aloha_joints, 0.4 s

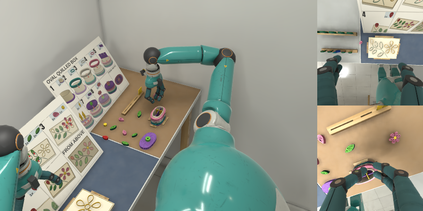R joints 84 112 -41 115 -71 94 -40, 418 -410 89, -1 -4 -100, -30 -95 4, 13, tips 0 -16 145, 12 14 147, -12 14 146. L joints 147 91 -71 109 -55 116 -31, 400 277 260, 0 0 -100, 0 -100 0, 126, tips 0 75 145, 12 -74 147, -12 -74 147. Torso joints 312. Base. Camera -52 467 915, 34 -67 -66, -89 -45 -1
[2.572, 1.588, -1.245, 1.900, -0.958, 2.018, -0.534, 1.00, 0.000, 0.075, 0.145, 0.012, -0.074, 0.147, -0.012, -0.074, 0.147, 1.467, 1.948, -0.709, 2.011, -1.241, 1.643, -0.695, 0.10, 0.000, -0.016, 0.145, 0.012, 0.014, 0.147, -0.012, 0.014, 0.146, 0.312, 0.000, 0.000, 0.000]

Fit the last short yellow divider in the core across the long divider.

[2.572, 1.588, -1.245, 1.900, -0.958, 2.018, -0.534, 1.00, 0.000, 0.075, 0.145, 0.012, -0.074, 0.147, -0.012, -0.074, 0.147, 1.469, 1.858, -0.698, 1.854, -1.300, 1.703, -0.487, 0.11, 0.000, -0.015, 0.145, 0.012, 0.015, 0.147, -0.012, 0.014, 0.146, 0.312, 0.000, 0.000, 0.000]
